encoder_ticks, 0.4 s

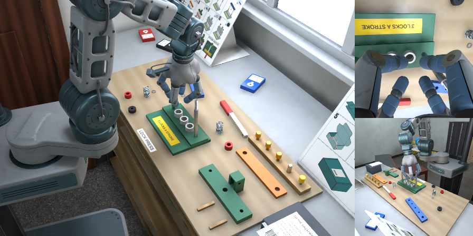R joints 24 -42 5 126 -15 46 -26, 479 91 111, -3 19 -98, 57 81 13, 33, tips 0 -26 157, 26 0 157, 0 26 157, -26 0 157. Torso joints 540. Base. Camera 217 -793 826, 21 72 -66, 96 -29 -2
2323,1567,2108,3484,1872,2570,1756,33,0,-26,157,26,0,157,0,26,157,-26,0,157,540,0,0,2048

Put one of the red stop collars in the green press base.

2285,1546,1980,3403,1822,2764,1915,34,0,-27,157,26,0,157,0,26,157,-27,0,157,540,0,0,2048
